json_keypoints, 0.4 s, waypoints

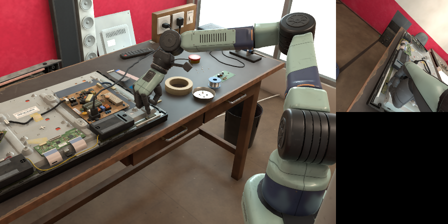R 357 392 51, 0 0 -100, -71 71 0, 0, tips 22 44 80, 17 48 125, 6 44 74, -10 40 66, -22 39 60. Camera -618 308 686, 84 2 -55, 4 -100 3
{"arm": {"points": [357.4, 392.1, 170.6, 364.5, 385.0, 50.6, 350.4, 399.2, 50.6], "thumb": [21.5, 43.7, 80.3], "index": [17.1, 48.2, 124.7], "middle": [5.9, 43.6, 74.5], "ring": [-9.8, 40.1, 65.9], "little": [-22.2, 39.0, 59.5]}}

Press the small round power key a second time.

{"arm": {"points": [357.2, 391.6, 205.2, 364.4, 384.5, 85.2, 350.2, 398.7, 85.2], "thumb": [21.8, 44.5, 80.6], "index": [17.0, 47.9, 124.6], "middle": [5.8, 43.7, 74.3], "ring": [-9.9, 40.3, 66.6], "little": [-22.2, 39.0, 59.4]}}
